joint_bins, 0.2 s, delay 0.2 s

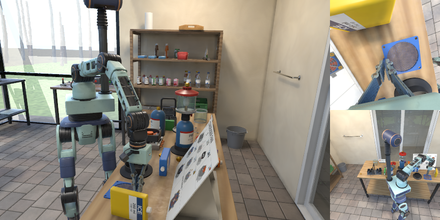R joints -17 72 -8 55 9 53 46, 664 152 31, 0 0 -100, -60 -80 0, 5. Torso joints 444. Base. Camera 1446 -57 573, -89 36 -26, 37 93 3

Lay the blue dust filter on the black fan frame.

128 126 128 129 128 128 128 1 128 128 128 128
